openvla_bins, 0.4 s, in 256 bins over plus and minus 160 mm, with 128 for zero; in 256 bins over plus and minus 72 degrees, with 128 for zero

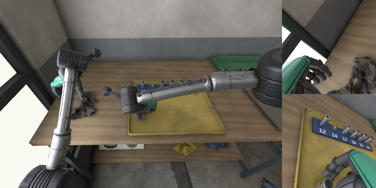R 3 87 553, -1 71 70, 45 -62 64, 24, tips 16 28 125, 24 67 126, 7 66 126, -10 40 66, -21 39 60. L -270 2 531, -1 71 70, 87 35 -35, 60, tips 15 -9 124, 21 -84 126, 4 -85 125, -12 -85 122, -28 -87 109. Base. Head -1 39. Camera 488, 0 -71 -70

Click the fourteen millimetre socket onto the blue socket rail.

128 134 134 128 128 128 3 128 129 127 128 122 127 128 125 127 128 128 128 128 128 128 128 128 128 128 128 128 160 128 128 128 128 128 128 128 128 128 128 128 128 128 128 128 128 128 128 128 128
